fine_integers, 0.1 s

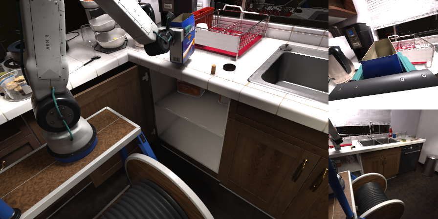R 190 -649 1117, 24 -97 0, -97 -24 1, 74. Camera -404 108 1410, 55 -56 -63, -75 -66 -7
19034,-64933,111734,13873,-10801,13805,7351

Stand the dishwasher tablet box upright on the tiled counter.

19749,-68200,111233,13570,-11047,13498,7014
